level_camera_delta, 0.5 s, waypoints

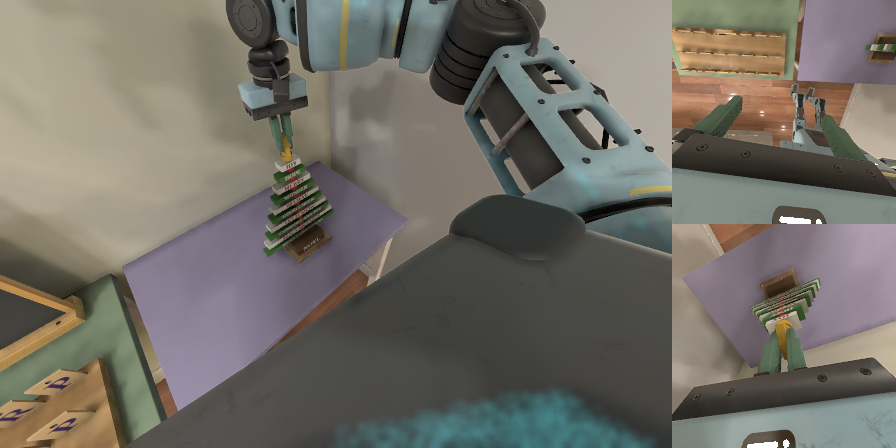R -113 265 446, 0 100 0, -83 0 -56, 9. L -448 5 -20, 0 100 0, 84 0 55, 110. Base. Head -33 50. Camera 614, 0 77 64, 100 0 0

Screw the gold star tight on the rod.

R499499500499544500491 L500500500500500500500 B500500500
